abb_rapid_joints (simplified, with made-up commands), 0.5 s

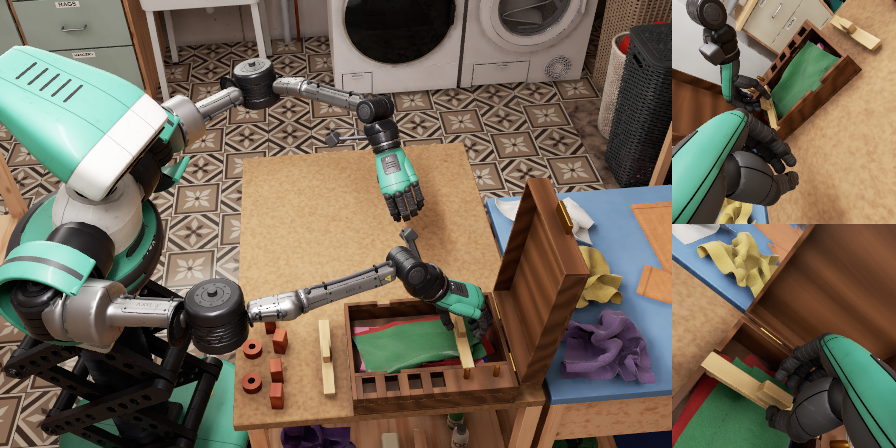R joints 106 4 -99 39 83 -50 25, 755 -7 78, 4 0 -100, 96 27 4, 27, tips 15 26 124, 21 68 126, 4 68 125, -13 69 122, -27 70 109. L joints 103 58 -82 89 110 -61 -51, 608 213 142, 25 2 -97, -29 96 -6, 4, tips 15 -38 125, 21 -56 125, 4 -56 125, -12 -57 121, -27 -59 109. Torso joints 177. Base. Camera 716 -871 1171, -16 70 -70, 98 18 -4
T_ROB_R: MoveAbsJ [105.5,4.0,-99.2,39.2,82.9,-50.3,25.2], v10, fine, tool0;
T_ROB_R: g_MoveTo 27.0;
T_ROB_R: Set_thumb [14.7,25.9,124.3];
T_ROB_R: Set_index [21.3,68.2,125.8];
T_ROB_R: Set_middle [4.0,67.5,125.3];
T_ROB_R: Set_ring [-12.7,68.6,121.7];
T_ROB_R: Set_little [-27.5,70.4,109.0];
T_ROB_L: MoveAbsJ [103.2,58.1,-81.7,88.6,110.0,-61.2,-50.7], v10, fine, tool0;
T_ROB_L: g_MoveTo 3.7;
T_ROB_L: Set_thumb [15.1,-37.7,124.5];
T_ROB_L: Set_index [20.9,-56.4,125.2];
T_ROB_L: Set_middle [4.0,-56.5,125.1];
T_ROB_L: Set_ring [-12.4,-56.8,121.5];
T_ROB_L: Set_little [-27.4,-59.1,109.2];
Set_torso [177.1];
Set_base [0.0,0.0,0.0];

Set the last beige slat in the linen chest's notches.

T_ROB_R: MoveAbsJ [110.1,8.4,-101.6,47.9,83.6,-51.9,30.0], v80, fine, tool0;
T_ROB_R: Set_thumb [14.8,25.8,124.3];
T_ROB_R: Set_index [21.2,68.3,125.8];
T_ROB_R: Set_middle [4.1,67.6,125.3];
T_ROB_R: Set_ring [-12.7,68.7,121.7];
T_ROB_R: Set_little [-27.5,70.6,109.0];
T_ROB_L: MoveAbsJ [103.2,58.1,-81.7,88.7,109.9,-61.2,-50.6], v10, fine, tool0;
T_ROB_L: g_MoveTo 3.9;
T_ROB_L: Set_thumb [15.2,-37.4,124.6];
T_ROB_L: Set_index [21.2,-56.7,125.0];
T_ROB_L: Set_middle [4.0,-56.7,125.2];
T_ROB_L: Set_ring [-12.5,-56.8,121.5];
T_ROB_L: Set_little [-27.3,-59.5,109.1];
Set_base [0.0,-0.1,0.0];
